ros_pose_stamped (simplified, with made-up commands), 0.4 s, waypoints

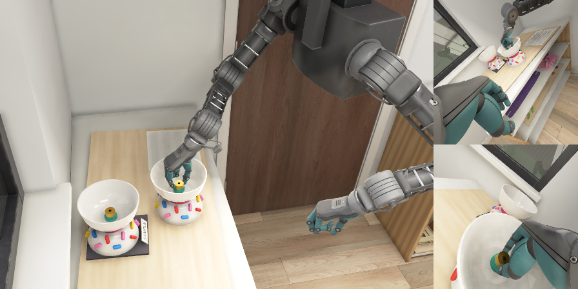R 580 35 129, 0 0 -100, 100 0 0, 13, tips 14 26 125, 17 63 125, 7 45 70, -10 41 62. L 320 447 212, 0 0 -100, -77 64 0, 30, tips 15 -25 124, 23 -69 126, 6 -69 125, -10 -40 66. Base. Camera 1007 1047 1183, -38 -68 -63, -89 45 4
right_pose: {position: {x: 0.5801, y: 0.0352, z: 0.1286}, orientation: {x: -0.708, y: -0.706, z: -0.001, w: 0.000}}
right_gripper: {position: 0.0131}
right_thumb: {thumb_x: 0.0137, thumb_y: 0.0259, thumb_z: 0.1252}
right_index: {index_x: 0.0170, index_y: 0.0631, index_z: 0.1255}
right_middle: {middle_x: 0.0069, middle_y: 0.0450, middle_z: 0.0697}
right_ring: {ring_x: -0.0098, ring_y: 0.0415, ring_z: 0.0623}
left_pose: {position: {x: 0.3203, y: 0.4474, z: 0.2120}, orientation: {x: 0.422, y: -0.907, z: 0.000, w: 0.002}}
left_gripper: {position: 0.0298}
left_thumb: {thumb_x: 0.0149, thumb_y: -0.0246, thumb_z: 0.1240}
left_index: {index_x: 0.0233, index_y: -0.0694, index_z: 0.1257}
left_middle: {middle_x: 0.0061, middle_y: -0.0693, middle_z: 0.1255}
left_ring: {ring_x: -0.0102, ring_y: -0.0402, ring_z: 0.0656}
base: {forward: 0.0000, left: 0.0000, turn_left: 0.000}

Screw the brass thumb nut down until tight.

right_pose: {position: {x: 0.5797, y: 0.0366, z: 0.1299}, orientation: {x: -0.708, y: -0.706, z: -0.001, w: 0.001}}
right_gripper: {position: 0.0198}
right_thumb: {thumb_x: 0.0127, thumb_y: 0.0220, thumb_z: 0.1244}
right_index: {index_x: 0.0167, index_y: 0.0687, index_z: 0.1251}
right_middle: {middle_x: 0.0069, middle_y: 0.0449, middle_z: 0.0688}
right_ring: {ring_x: -0.0098, ring_y: 0.0414, ring_z: 0.0619}
left_pose: {position: {x: 0.3204, y: 0.4477, z: 0.2124}, orientation: {x: 0.421, y: -0.907, z: -0.001, w: 0.002}}
left_thumb: {thumb_x: 0.0150, thumb_y: -0.0250, thumb_z: 0.1240}
left_index: {index_x: 0.0234, index_y: -0.0700, index_z: 0.1254}
left_middle: {middle_x: 0.0060, middle_y: -0.0698, middle_z: 0.1252}
left_ring: {ring_x: -0.0102, ring_y: -0.0404, ring_z: 0.0653}
base: {forward: 0.0000, left: 0.0003, turn_left: -0.001}
